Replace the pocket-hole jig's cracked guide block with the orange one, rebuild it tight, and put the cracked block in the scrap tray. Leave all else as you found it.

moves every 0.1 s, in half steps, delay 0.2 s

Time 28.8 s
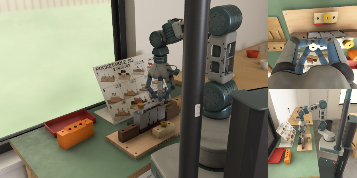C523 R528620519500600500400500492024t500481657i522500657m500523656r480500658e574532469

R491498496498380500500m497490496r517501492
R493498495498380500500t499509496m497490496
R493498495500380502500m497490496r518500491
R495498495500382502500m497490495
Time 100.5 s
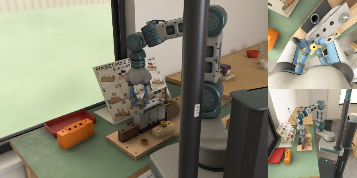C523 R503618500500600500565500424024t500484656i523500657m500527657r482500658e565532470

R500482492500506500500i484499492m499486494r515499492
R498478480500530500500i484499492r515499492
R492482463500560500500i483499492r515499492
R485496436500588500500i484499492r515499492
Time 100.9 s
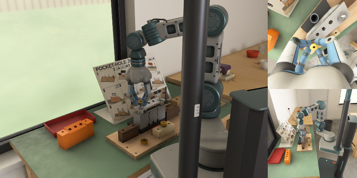C523 R503615498500600500558500418024t500484656i522500657m500527657r482500658e567532470

R480510414500606500500i484499492r515499492
R481524406500614500500
R481534410498618500500
R484546422498618500500
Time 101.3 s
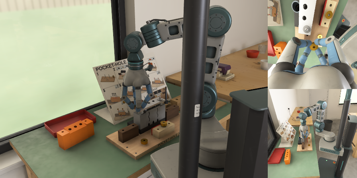C523 R499617482500600501489501401024t500484656i522500657m500527657r482500658e568532469

R485556436498618500500
R489574457498616500500i484499492m501485493r515499492
R495588477498616500500e446494505
R500596490498612502500i484499492m501485493e440498504
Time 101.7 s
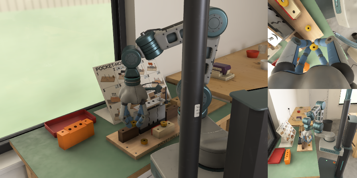C523 R496629468500600501417501444024t500484656i522500657m500527657r482500658e561532469

R504594497498600502500t500507497i483499492m502485494r515499493e438506498
R500568500498562502500i483499492m502485494r515499493e457508499
R498540500i483499492m502485494r515499493e475508499
R502520502i483499492m502485494r515499493
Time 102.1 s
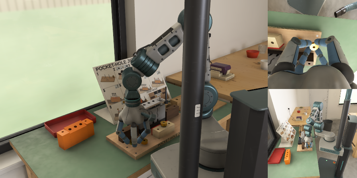C523 R496648467500600501400500509024t500484656i522500657m500527657r482500658e548533470

R502512502i483499492m502485494
R500506500t500504498i488499494m502490496r510499495
Rt501505498i487499494m503489496r511499495
Rt501506497i485499493m503487495r512500494
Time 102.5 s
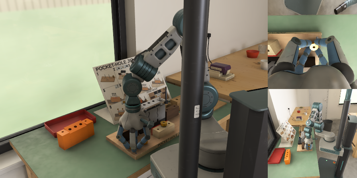C523 R496650467500600501400500510025t500484656i522500657m500527657r482500658e546533470

Rt501507497i482499491m503486494r514500493
Rt500506497i486500493m502488495r511500495
Rt500502499i495500498m501496498r504500498
Rt500499500i501500500m500501500r499500500
R500500500t500496500i503500500m500503500r497500500
R500496502t500495500i505500500m500505500r495500500
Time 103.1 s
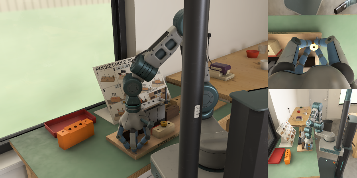C523 R496650467500600501400499510026t500483657i523500657m500528657r481500658e546533470

R498480502t500480500i518500500m500517500r479500499
R500460502t500470501i528500500m500527500r470500499
R509432506i521500500m500521500
R519410514m500509500r485500500
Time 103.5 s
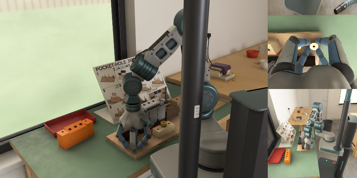C523 R496646467499600500400499510059t500464657i538500658m500542658r464500658e550533470

R526400525t500495500m500499500
R532400534500500498500m500498500
R534414554
R536432576
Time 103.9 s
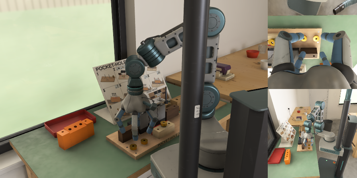C523 R500628471499600500400499510082t500450658i550500657m500551658r450500658e568532470

R536456595500500498500
R534478605
R531496610e489494506
R529504608
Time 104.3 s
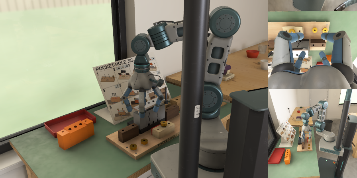C523 R508616488499600499400499510082t500450658i550500657m500551658r450500658e575533467

R525506589
R515506562
R507504533
hold
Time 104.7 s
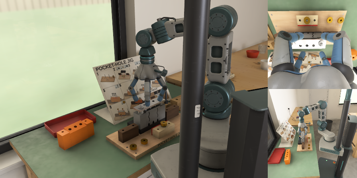C523 R513616508500600499400500509082t500450658i550500657m500551658r450500658e571532471

hold
hold
R500500500
hold
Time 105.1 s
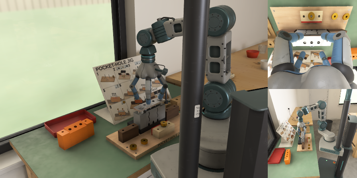C523 R514616510500600500400500510082t500450658i550500657m500551658r450500658e571532471

hold
R504526499
R508550500500498498500
R506546501
R502526500500500500500
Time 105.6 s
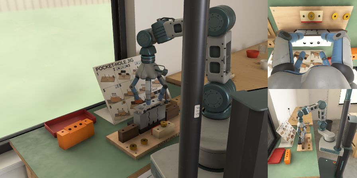C523 R514620510500600500400500509082t500450658i550500657m500551658r450500658e570532472

R502512500
hold
R500500500
hold
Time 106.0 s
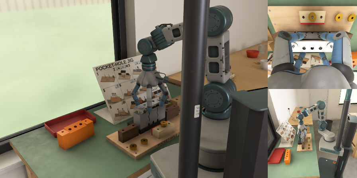C523 R515625510501600500400501509082t500450658i550500657m500551658r450500658e569532472

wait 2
Rt500505500i495500500m500495500r505500500
hold
Rt500505500m500495500r505500500
Rt500505500i495500500m500494500r506500500
Rt500505500i495500500m500494500r506500500
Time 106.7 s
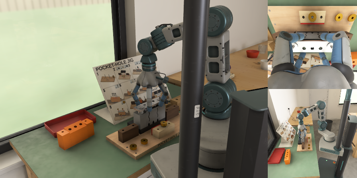C523 R515625510501600500400501509075t500454658i546500657m500547658r453500658e569532472

Rt500505500i495500500m500494500r506500500
Rt500501500i495500500m500499500r501500500
Rt500504499i495500499m500494498r506500498
Rt500508497i489500497m500488496r513500496
Rt500511496i485500495m500482494r518500494
R500486500i485500495m500484495r517500495
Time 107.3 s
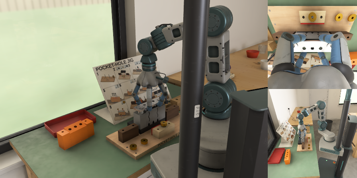C523 R515625510501600500400501509064t500459657i542500657m500542657r458500658e569532472

R500458500
R493448493t500509498
R480458482i486500496
R458474466
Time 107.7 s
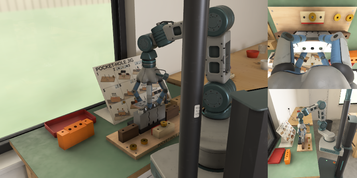C523 R515618510500600500400500509063t500460657i541500657m500541657r459500657e571532471

R438484447
R425492436
R422498430
R422502430
